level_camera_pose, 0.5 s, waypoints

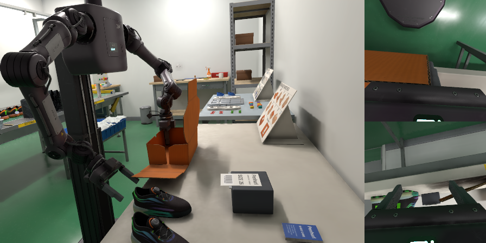R -216 407 758, 77 60 -21, 31 -5 95, 100. L -102 397 1222, 1 100 0, 21 0 98, 9. Base. Camera 1224, -2 23 97, 100 7 0
R446602439577560479531495595100 L475599556501600500521500598009 B500500500

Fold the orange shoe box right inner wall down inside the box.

R450576453567574503522477595100 L474600556500600500523500597000
